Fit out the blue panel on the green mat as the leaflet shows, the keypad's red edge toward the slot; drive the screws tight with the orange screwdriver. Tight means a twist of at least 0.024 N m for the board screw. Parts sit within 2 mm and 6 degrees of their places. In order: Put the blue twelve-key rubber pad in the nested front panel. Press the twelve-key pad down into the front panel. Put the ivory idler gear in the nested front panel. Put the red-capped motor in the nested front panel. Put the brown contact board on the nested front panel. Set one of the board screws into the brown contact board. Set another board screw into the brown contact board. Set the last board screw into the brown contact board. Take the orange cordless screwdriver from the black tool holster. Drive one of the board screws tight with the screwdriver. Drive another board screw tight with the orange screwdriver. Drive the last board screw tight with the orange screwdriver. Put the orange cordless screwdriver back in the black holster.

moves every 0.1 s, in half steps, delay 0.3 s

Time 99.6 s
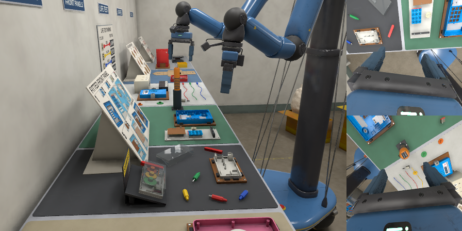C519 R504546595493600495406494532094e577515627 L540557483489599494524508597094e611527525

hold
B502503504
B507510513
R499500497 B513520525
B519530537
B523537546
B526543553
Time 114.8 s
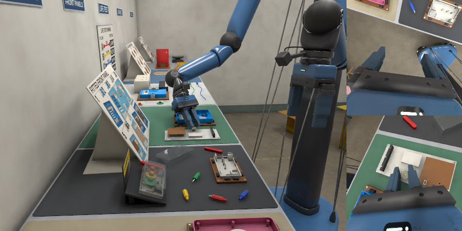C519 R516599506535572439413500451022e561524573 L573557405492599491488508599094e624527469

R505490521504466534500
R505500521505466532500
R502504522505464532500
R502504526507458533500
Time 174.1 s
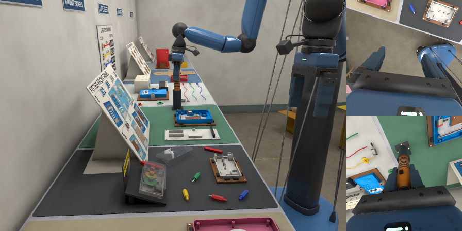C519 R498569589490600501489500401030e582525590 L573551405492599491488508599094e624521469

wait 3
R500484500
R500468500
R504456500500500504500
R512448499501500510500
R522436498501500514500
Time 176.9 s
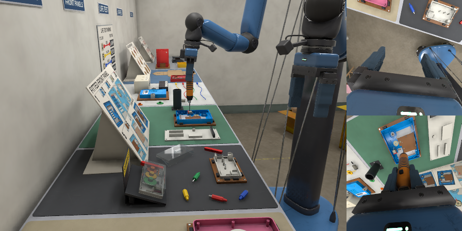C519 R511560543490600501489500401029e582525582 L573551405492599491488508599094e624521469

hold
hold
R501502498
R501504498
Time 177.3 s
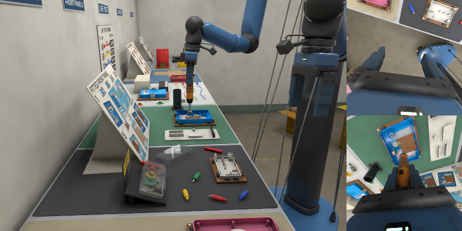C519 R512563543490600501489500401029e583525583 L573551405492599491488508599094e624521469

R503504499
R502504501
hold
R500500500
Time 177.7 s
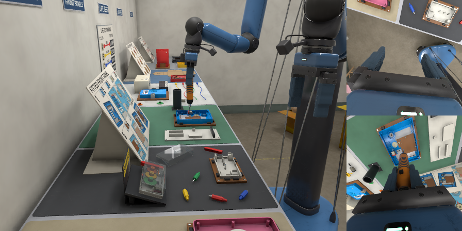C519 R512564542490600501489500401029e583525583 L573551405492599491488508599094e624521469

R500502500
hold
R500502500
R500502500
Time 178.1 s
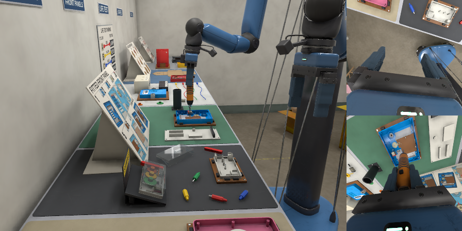C519 R512564543490600501489500401029e583525583 L573551405492599491488508599094e624521469

R500502500
hold
R500502500
hold
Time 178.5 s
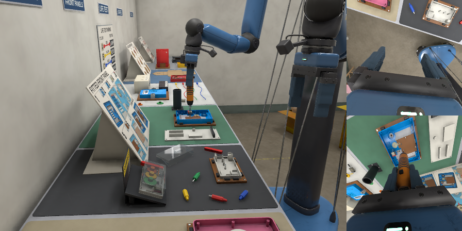C519 R512565542490600501489500401029e583525583 L573551405492599491488508599094e624521469

hold
R500502500
hold
R500502500
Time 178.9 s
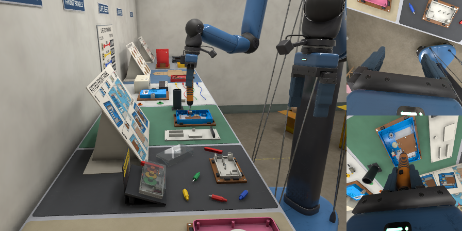C519 R512565542490600501489500401029e583525583 L573551405492599491488508599094e624521469

R500502500
R500502500
R500504500
hold
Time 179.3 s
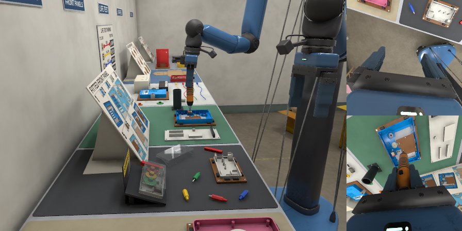C519 R512566542490600501489500401029e584525583 L573551405492599491488508599094e624521469

R500506500
hold
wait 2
R500504500
R500502500
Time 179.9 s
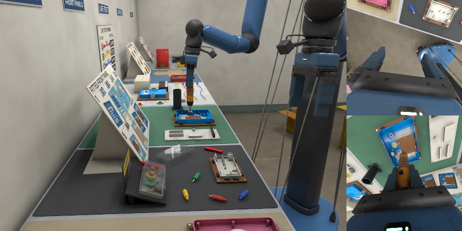C519 R512566542490600501489500401029e583525583 L573551405492599491488508599094e624521469

R500500500
hold
R500504500
R500506500
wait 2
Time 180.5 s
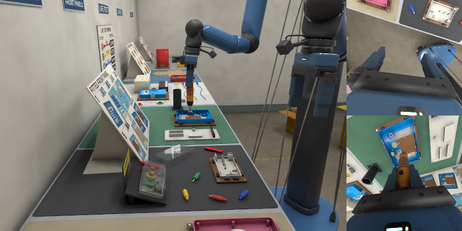C519 R511566542490600501489500401029e583525583 L573551405492599491488508599094e624521469

hold
hold
hold
R500494500
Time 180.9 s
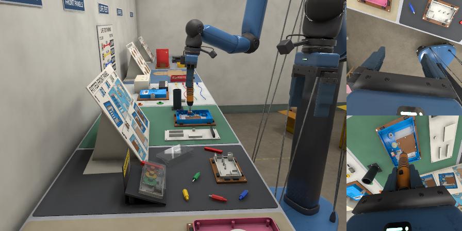C519 R512566542490599501489500401029e583525583 L573551405492599491488508599094e624521469

R500480500
R500474496
R499478488
R500486479
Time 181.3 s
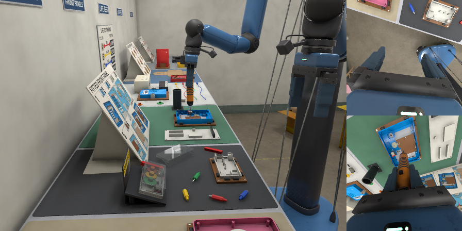C519 R512565542490600501489500401029e583525583 L573551405492599491488508599094e624521469

R500494470
R500500459500502500500
R498500453
R498500462
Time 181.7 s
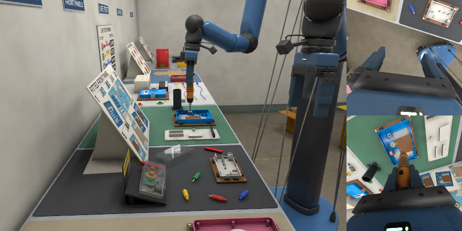C519 R511561539490600501489500401029e582525581 L573551405492599491488508599094e624521469

R500500475
R500502487
R501502494
hold
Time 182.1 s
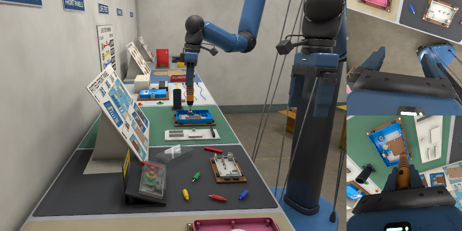C519 R511562530490600501488500401029e578524577 L573551405492599491488508599094e624521469

hold
hold
R500498500502500501500
hold
hold
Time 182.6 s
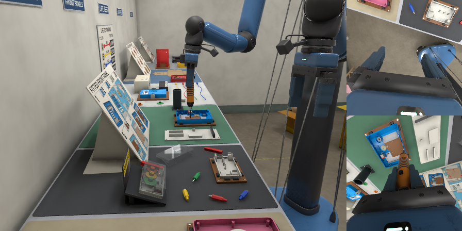C519 R511563529490600501488500401029e578524576 L573551405492599491488508599094e624521469

hold
R502502501
R502506501
R500506500
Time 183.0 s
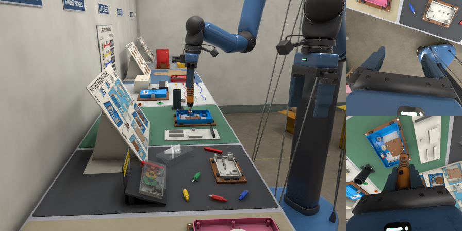C519 R511563529490599502488500401029e578524576 L573551405492599491488508599094e624521469

R500504500
R500502500
R502502501
hold
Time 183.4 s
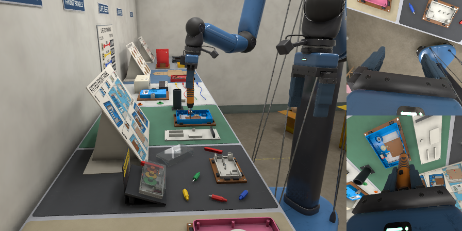C519 R511564529490599502488500401029e578524576 L573551405492599491488508599094e624521469

R502502501
R500502500
hold
hold
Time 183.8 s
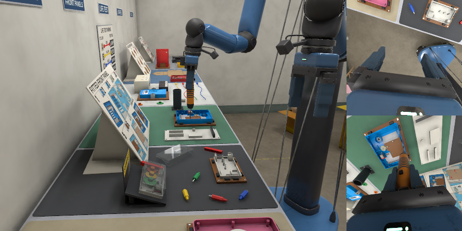C519 R511565529490599502488501401029e578524577 L573551405492599491488508599094e624521469

R500502500
R500502500
R500502500
R500502500
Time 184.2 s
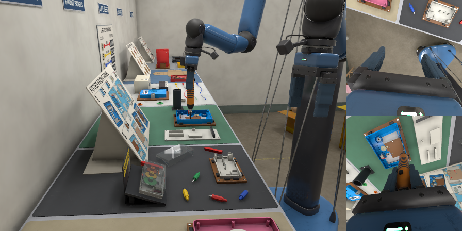C519 R511565529490600502488501401029e578524576 L573551405492599491488508599094e624521469

hold
R500502500
hold
R500502500
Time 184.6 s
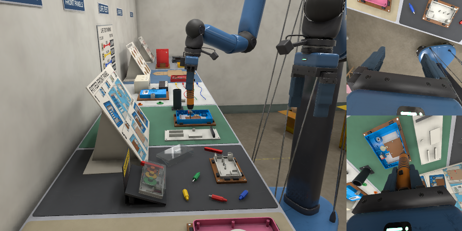C519 R511566529490599502488500401029e578524576 L573551405492599491488508599094e624521469

R500502500
R500502500
R500504500
hold
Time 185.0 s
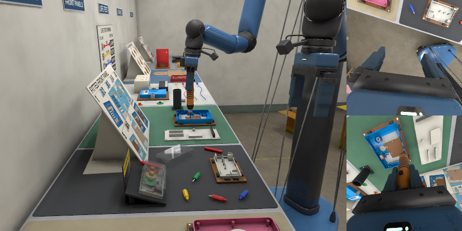C519 R511566529490599502488501401029e578524577 L573551405492599491488508599094e624521469

R500506500
hold
hold
R500504500
R500500500
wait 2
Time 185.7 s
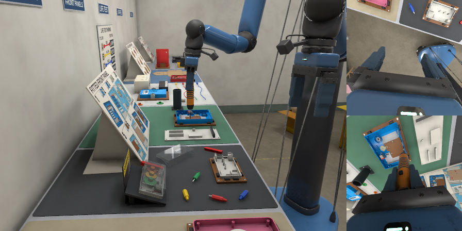C519 R511566529490599502488501401029e578524576 L573551405492599491488508599094e624521469

R500502500
R500506500
hold
hold
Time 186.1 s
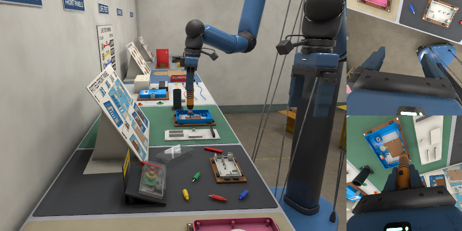C519 R511566529490599502488501401029e578524576 L573551405492599491488508599094e624521469

hold
hold
hold
R500492500
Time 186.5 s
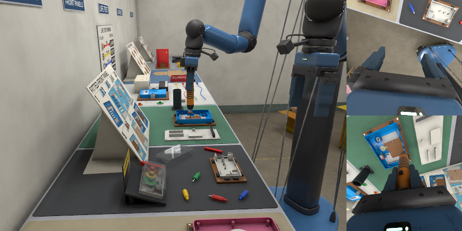C519 R511566529490599502488501401029e578524576 L573551405492599491488508599094e624521469

R502480501
R504474505
R510478507
R518488512
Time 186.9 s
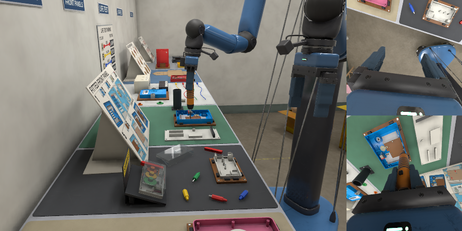C519 R511565529490599502488501401029e578524576 L573551405492599491488508599094e624521469

R526496519
R534500525499500502500
R538500527
R533500523
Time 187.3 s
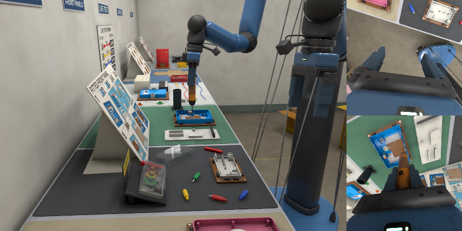C519 R514562531490599502488500401029e579524578 L573551405492599491488508599094e624521469

R522500514
R511502508
R505504503
hold
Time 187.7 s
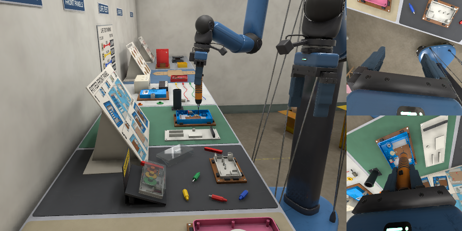C519 R521562536489599501488500401029e587526583 L573551405492599491488508599094e624521469

R502500501
hold
hold
hold
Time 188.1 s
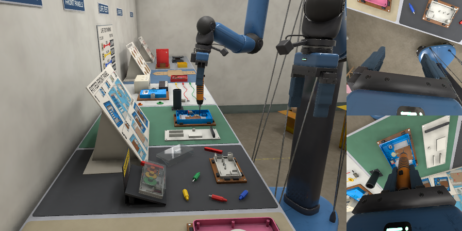C519 R522563537489599501488500401029e588526584 L573551405492599491488508599094e624521469

R503502499
R504506500
R504506500
R502502501
R500502500
R500502500
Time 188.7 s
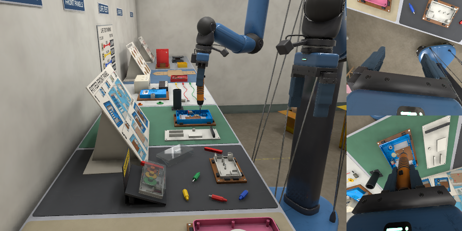C519 R522564537489599501488500401029e589526585 L573551405492599491488508599094e624521469

hold
R500500500
R500502500
hold
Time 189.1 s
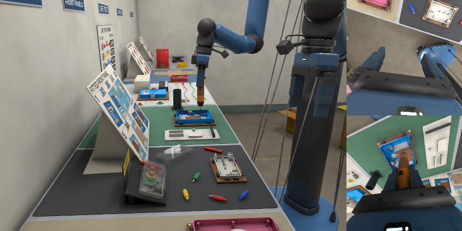C519 R523565537489599501488500401029e589526585 L573551405492599491488508599094e624521469

hold
R500502500
hold
R500502500
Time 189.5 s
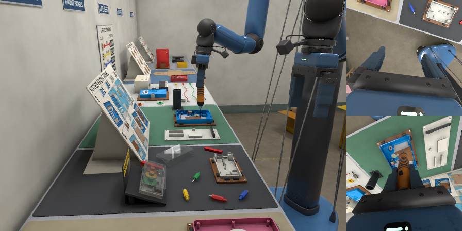C519 R523565537489599501488500401029e589526585 L573551405492599491488508599094e624521469

hold
hold
R500500500
R500502500
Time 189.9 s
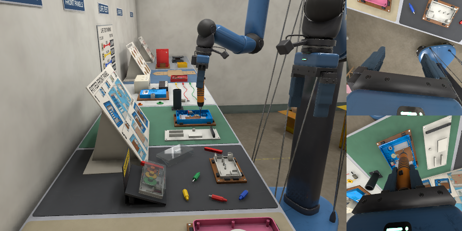C519 R522566537489599501488500401029e589526585 L573551405492599491488508599094e624521469

hold
R502502501
hold
R499504502
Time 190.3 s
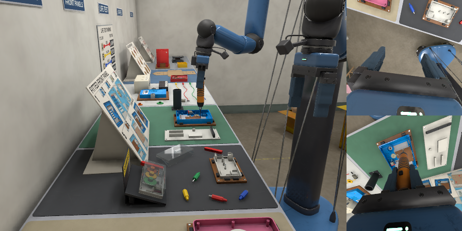C519 R522566537489599501488500401029e589526585 L573551405492599491488508599094e624521469

hold
R500506500
R500506500
hold
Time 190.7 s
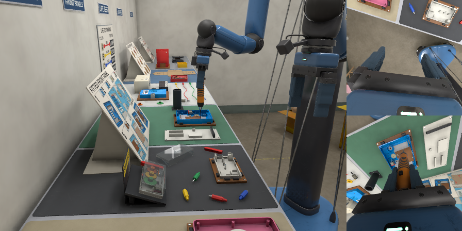C519 R522566537489599501488500401029e589526585 L573551405492599491488508599094e624521469

R499502502
R500500500
hold
hold
